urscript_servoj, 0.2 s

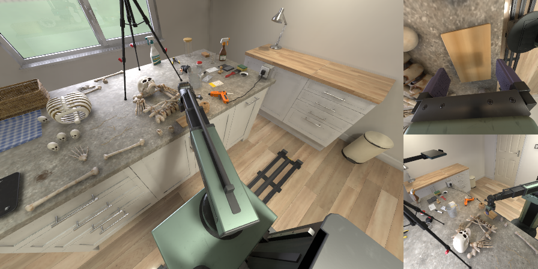R joints 23 104 104 0 -90 -112, 610 -235 967, 0 0 -100, -100 1 0, 94. Torso joints 680. Base. Camera 15 121 1557, 51 -41 -76, -63 -78 0
servoj([0.3977, 0.104, 0.104, 0.0018, -1.5724, -1.9596])
rq_move(0)
set_torso([0.680])
set_base([0.000, 0.000, 0.0000])

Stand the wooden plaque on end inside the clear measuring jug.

servoj([0.3956, 0.104, 0.104, 0.0017, -1.5724, -1.9662])
